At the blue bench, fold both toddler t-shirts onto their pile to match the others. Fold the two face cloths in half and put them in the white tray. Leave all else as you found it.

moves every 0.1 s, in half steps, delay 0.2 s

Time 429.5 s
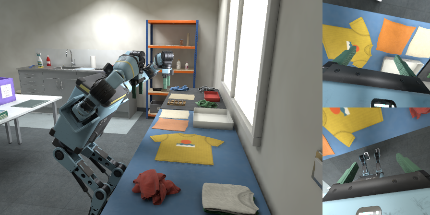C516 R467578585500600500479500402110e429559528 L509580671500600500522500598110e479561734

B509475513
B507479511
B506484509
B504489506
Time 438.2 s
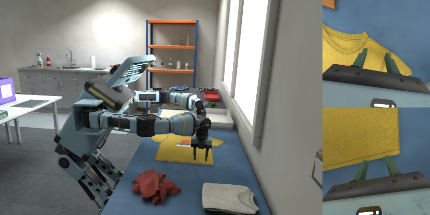C516 R555660551500600500599500484051e481601526 L570660647500600500599500484050e508601692

R504520505 L498520501
R503516503e503500507 L498516501
R501510502 L500512500
R501504502500500500497
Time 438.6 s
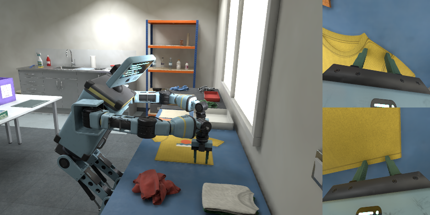C516 R556665552500600500599500484051e482603528 L570664647500600500599500484050e508604693

R502506499500500500496
hold
R500504500500500500503
hold
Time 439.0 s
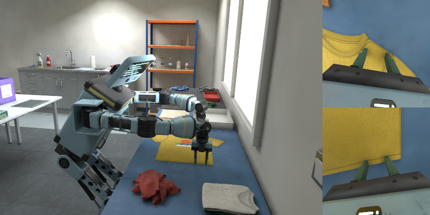C516 R556665552500600500599500484047e482603529 L570664647500600500599500484050e508604693

hold
R502504499501500502492 L500508500500500500492
R502504499501500502490 L500506500500500500490
R502504499500500500494 L500506500500500500495
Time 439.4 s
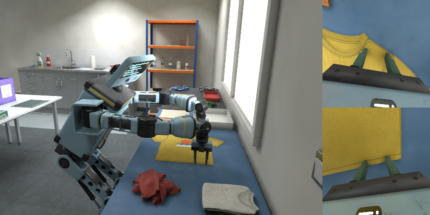C516 R556665552500600500599500484050e482603528 L570664647500600500599500484048e508604693

hold
hold
R499504498500502500495 L500506500500500500494
hold
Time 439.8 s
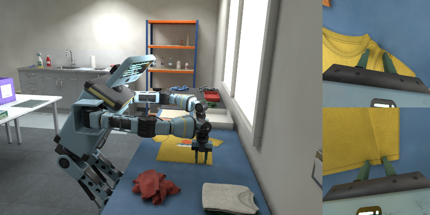C516 R556665552500600500599500485037e482603529 L570664647500600500599500484038e508604693

R502504499500500500500
hold
hold
R499504498500500500495 L500506500502500499495
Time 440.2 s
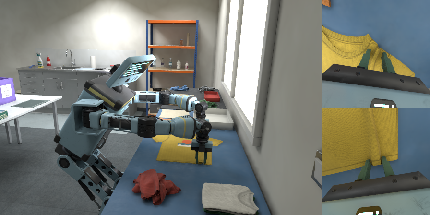C516 R556665552500600500599500484032e482603529 L570664647500600499599500484032e508604693

hold
L503506501500500500500
hold
L500506500
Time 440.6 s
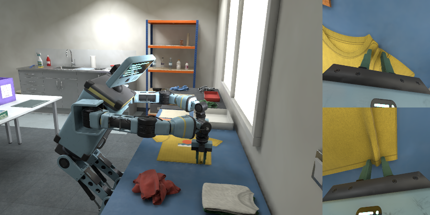C516 R556665552500600500599500484027e482603528 L570664647500600500599500484027e508604693

R502504499500500500494 L500506500500500500495
hold
hold
hold
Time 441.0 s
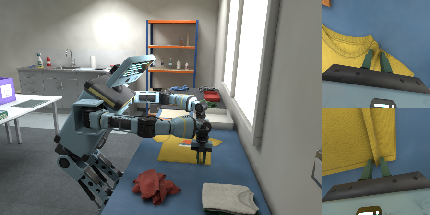C516 R556665552501600500599500484022e482603528 L570664647500600500599500484022e508604693

R499504498498500501495 L500506500500500500494
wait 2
R502504499
R502504499501500502495 L501506502500500500494
hold
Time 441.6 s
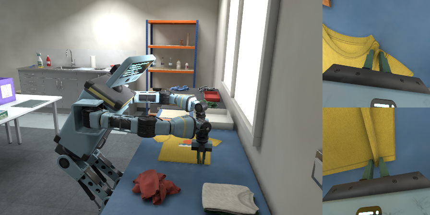C516 R556665552500600500599500484017e482603528 L570664647500600499599500484017e508604693

hold
hold
R500504500500500500494 L502508499503500501494
R500504500500500500494 L502508499503500501494
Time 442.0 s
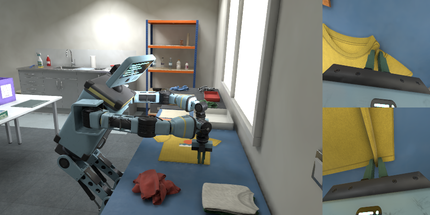C516 R556665552500600500599500484012e482603529 L570664647500600499599500484011e508604693

L500506500500500500500
hold
hold
R501504497500500500490 L500506500500500500490
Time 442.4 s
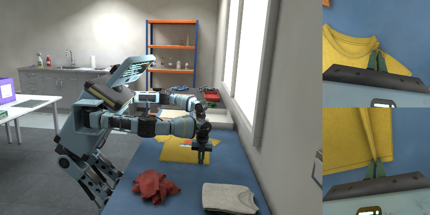C516 R556665552500600500599500484005e482603529 L570664647500600500599500484004e508604693

hold
hold
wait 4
R499496498 L500498500
R499484498 L500488500e503486497
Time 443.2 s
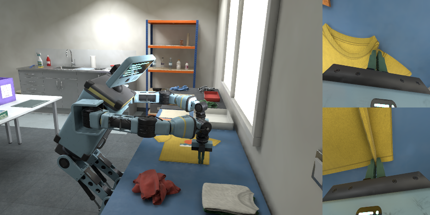C516 R556665552500600500599500485004e482603529 L570664647500600499599499485004e508604693

R502472499 L500474500
R500462500 L500462500
R498460501 L500460500
R500462500 L500462500
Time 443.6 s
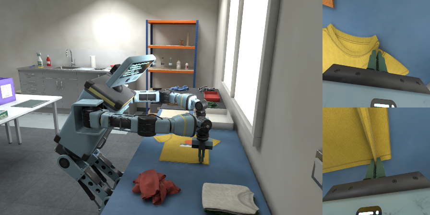C516 R556661552500600500599500485004e482601528 L570661647500600500599500484004e508602693

R500470500 L500470500
R500478500 L500478500
R500490500
L500498500
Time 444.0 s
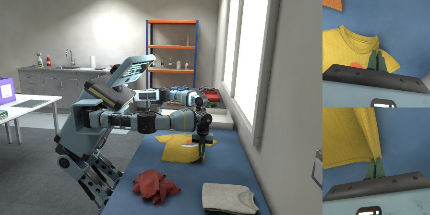C516 R556653552500600500599500484004e482597528 L570653647500600500599500484004e508598694

R500500500
hold
hold
R502484499499502498500 L500486500501500497500
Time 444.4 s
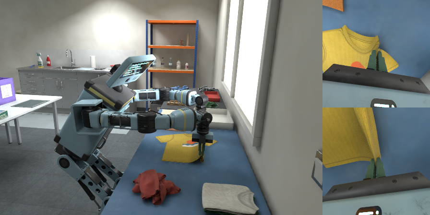C516 R556652552500600500599500485004e482597528 L570652647500600500599500484004e508597693

R502468499499502494500 L502468499500500496500
R502450499499500492500 L504450500499500492500
R504440498498500490500 L504440500498500490500
R506436499498500490500e492462492 L504434500498500490500e496462511
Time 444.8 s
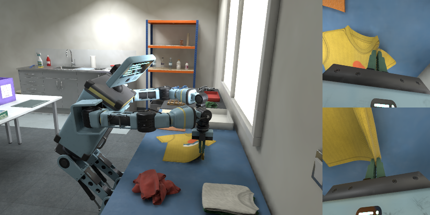C516 R556649552502600500599498484004e481595527 L570649647502600500599498484004e507596694

R506436499500500489500e491462495 L506434499498500490500e496458506
R508436499500500489500 L508436499498500490500
R508438499498500490500 L508438499500500489500
R510436498497500488500 L511436500499500487500
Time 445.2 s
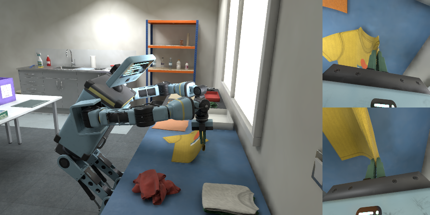C516 R558633552511599499598489484004e480588526 L571633647510599498598489484004e506588696

R511436500498500486500 L512436497498500486500
R514436498497500484500 L514436498498500486500
R516438497497500484500 L518436496497500484500
R521438497497500484500e492470508 L521438497496500482500
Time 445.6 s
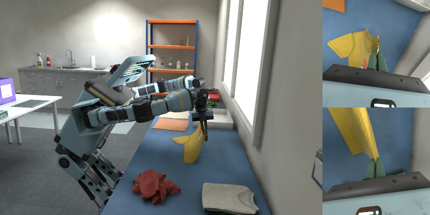C516 R560621552519598497597481484004e478582525 L573621647519598497597481485004e505582697

R524438496496500482500e494468511 L523438497498500481500
R526436495496500482500e496470515 L525436498498500481500
R525436493496500482500 L526438495497500484500
R524436496496500482500 L526436495497500484500
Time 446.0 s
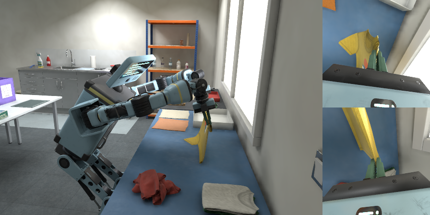C516 R565605551532594495593467485004e477575527 L578605646533594495593467485004e503576696

R524440496496500482500 L524438496499500483500e489468481
R524436496497500484500 L523436498498500481500
R523436497497500484500 L523436497496500482500
R523436497497500484500 L525438498497500484500
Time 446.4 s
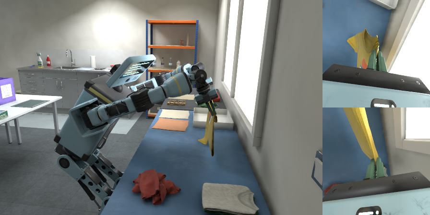C516 R570591550544589493588455486004e476570531 L584591645544589493588455486004e502570692

R523440497497500484500 L523440497498500486500
R518452496498500486500 L518452496499500487500
R514466496498500490500 L513466499498500490500
R508484499 L506484499
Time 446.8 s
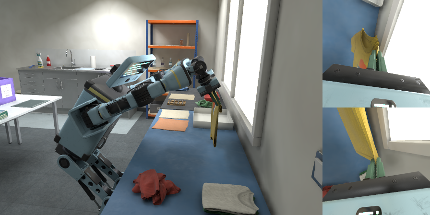C516 R575578549554584491583445487004e477565538 L589578644554584491583445487004e500565686

L503496501
hold
hold
hold
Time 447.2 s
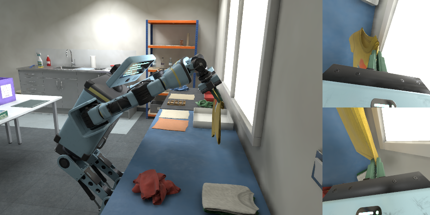C516 R577575549556582491581443487004e477564541 L590575644556582490581443487004e499564684

R490506502 L490508502
R477516503 L477518503501500502500
R465526505501500502500e477502434 L466526506
R457534506502500505500 L457532506502500504500
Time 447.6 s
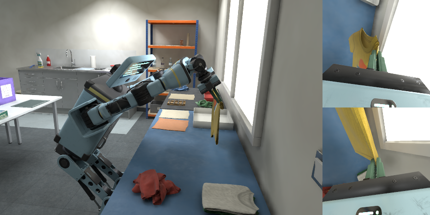C516 R576575549557582491581443487004e476564539 L589575644557582491581443487004e499564686

R453536508 L455536507500500504500e495506559
R455536507502500504500 L455536507500500504500
R455536507501500506500 L455536507500500504500
R456538509 L457538506501500506500
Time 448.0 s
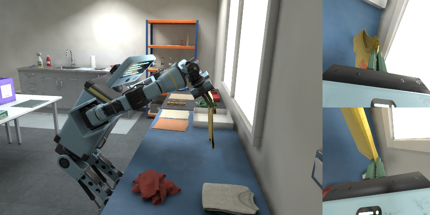C516 R567582550555583491582444487004e471565525 L581582646555583491582444487004e499566699

R458540508502500504500 L458538508
R459540507502500504500 L457538506
R459538507 L459538505501500502500
R459538507501500502500e481506471 L459538507500500504500
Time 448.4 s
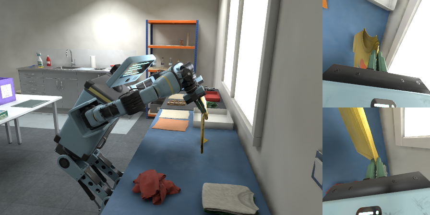C516 R556592552552585492584447486004e467568515 L570592647552585492584447487004e497569710

R459540507502500504500 L459540507500500504500
R459540507 L459540507e491508528
R459542505499500503500 L461542506502500504500
R460540504499500503500 L460540504
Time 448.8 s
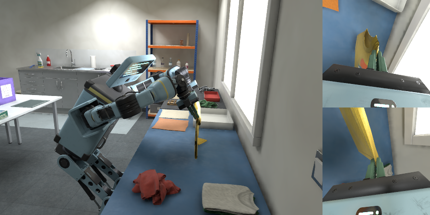C516 R548599554551586492585448486004e463571509 L562599649551586492585448487004e496572717

R461540506 L460542504
R462542508502500504500 L461540506499500503500
R461542506 L459542507500500504500
R461542506499500503500 L459542507
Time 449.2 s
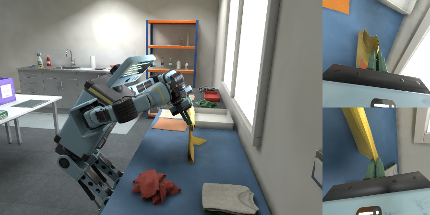C516 R539608555550586492585450486004e459574503 L553608650550586492585450487004e494575723

R461542506500500504500 L461542506501500502500
R461542506e487508486 L463542505501500502500e492508517
R461542506 L461542506502500504500
R461542506501500502500 L460540504
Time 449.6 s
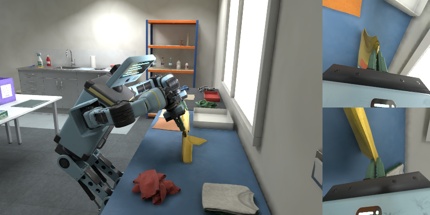C516 R530617556548588492586452486004e457578499 L544618651548587492586451487004e493579728

R461544506500500504500 L461542506500500504500
R462542508500500504500 L461542506
R462540508 L461542506500500504500
R461542506502500504500 L461542506
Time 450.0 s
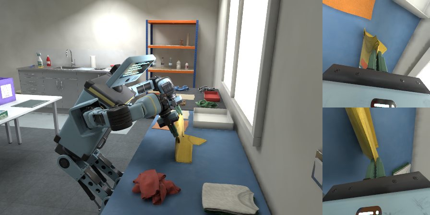C516 R520628558546589492588454486004e454581496 L534628653546589493588454487004e491582731

R460544504 L461544506502502504500
R461544506500500504500e494512492 L461544506502502504500
R461542506500500504500e495510493 L461542506500500504500
R464542507e498516496 L461542506
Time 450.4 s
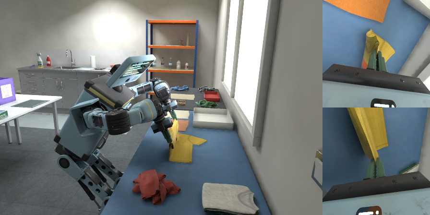C516 R513636559544590493588455486004e452585494 L527636654544590493588456486004e490586734

R464544507502500504500e498518495 L463544505502500504500
R463544505 L463544505502500504500e500512504
R463544505500500504500 L463544505502500504500
R463544505500500504500 L463544505500500504500
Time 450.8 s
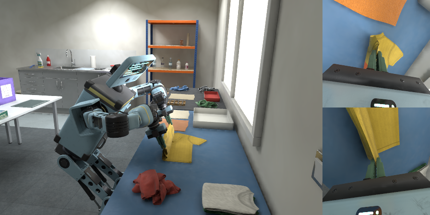C516 R503647561541591494590458486004e452588493 L517647656541591493590458486004e490590736

R465546505500500504500 L465546505501500506500
R467544506502500504500 L467544506
R474536505502500504500 L473536503502500504500
R482524504 L479524503
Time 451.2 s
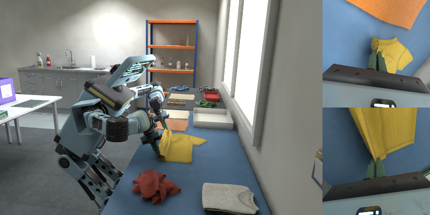C516 R496657562539592494591461485004e452593492 L509657657538592494591461485004e490594737

R490512502 L490512502
hold
hold
hold
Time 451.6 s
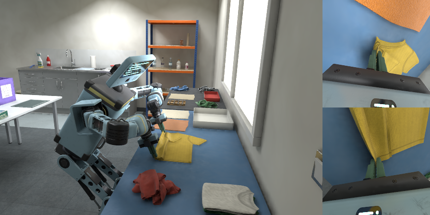C516 R492661563537593494591462485004e452596492 L506661657537593494592463485004e490597736

R500500500500500500514 L500500500500500500514
hold
R500498500 L500498500
hold
R502498499500500500517 L500498500500500500517
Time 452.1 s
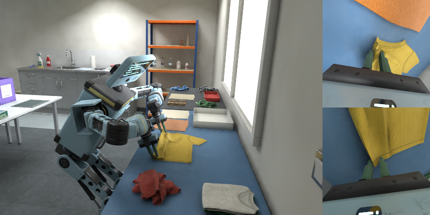C516 R492661563537593494591462485018e452596492 L506661657537593494592463485018e490597737

R500498500
R496496502 L498496501
R494488501500500504500 L494486501499500503500
R492476501501500506500 L492476501501500506500
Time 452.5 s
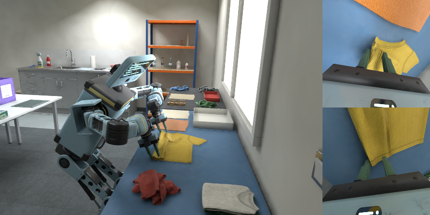C516 R492661562537593494591462485035e452596492 L506661657537593494592463485035e490597737

R494478501501500506500 L494478501501500506500
R496490502
R500498500
hold
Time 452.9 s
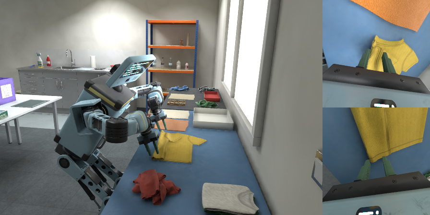C516 R491657563534594495593465485035e451594492 L504657658534594494593466485035e490595737

R500500500
R498486501501500502500 L498486501502500504500
R498468501503500507500e497496499 L498468501501500508500e497474499
R500452500503500512500e495468502 L499452498500500511500e493464499
R502446499502500514503e495454504 L502444499502500514503
